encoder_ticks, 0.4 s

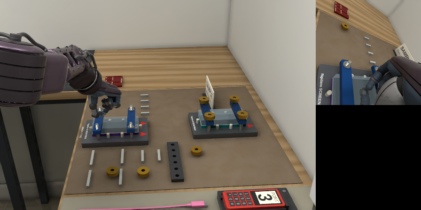R joints 101 70 -123 135 46 -45 53, 401 -171 70, 0 0 -100, 86 50 0, 4, tips 15 26 91, 15 48 92, 6 37 56, -8 34 50, -17 34 46. Torso joints 617. Base. Camera 190 -968 537, 36 80 -48, 91 -42 -2
3201,2841,650,3587,2572,1538,2654,4,15,26,91,15,48,92,6,37,56,-8,34,50,-17,34,46,617,0,0,2048

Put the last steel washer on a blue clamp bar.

3192,2935,651,3592,2672,1598,2426,0,15,30,89,16,45,91,6,37,57,-8,34,50,-17,33,46,617,0,0,2048
